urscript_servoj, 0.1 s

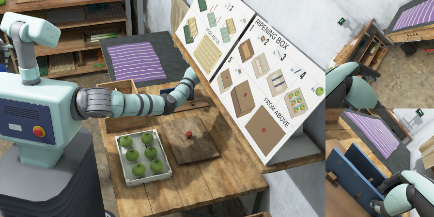R joints 48 52 -20 47 102 -72 -27, 611 -451 50, 0 0 -100, 87 50 0, 1, tips 14 34 103, 18 47 103, 4 48 102. L joints -3 92 24 133 99 -88 77, 395 363 258, 0 -1 -100, -100 -9 0, 81, tips 12 8 104, 18 -87 105, 3 -87 106. Torso joints 249. Base. Camera -846 -709 1149, 75 19 -63, 24 -97 0
servoj([0.8350, 0.9118, -0.3509, 0.8233, 1.7792, -1.2507, -0.4680]) # right
rq_move(251) # right
set_thumb([0.014, 0.034, 0.103]) # right
set_index([0.018, 0.047, 0.103]) # right
set_middle([0.004, 0.048, 0.102]) # right
servoj([-0.0512, 1.6142, 0.4206, 2.3149, 1.7356, -1.5339, 1.3369]) # left
rq_move(0) # left
set_thumb([0.012, 0.008, 0.104]) # left
set_index([0.018, -0.087, 0.105]) # left
set_middle([0.003, -0.087, 0.106]) # left
set_torso([0.249])
set_base([0.000, 0.000, 0.0000])

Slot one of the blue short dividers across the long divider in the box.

servoj([0.8325, 0.9333, -0.3516, 0.8680, 1.7835, -1.2697, -0.4230]) # right
rq_move(255) # right
set_thumb([0.015, 0.047, 0.097]) # right
set_index([0.017, 0.040, 0.100]) # right
set_middle([0.004, 0.042, 0.099]) # right
servoj([-0.0523, 1.6129, 0.4224, 2.3153, 1.7358, -1.5351, 1.3367]) # left
set_index([0.017, -0.087, 0.105]) # left
set_middle([0.003, -0.087, 0.105]) # left
set_base([0.000, 0.000, -0.0001])
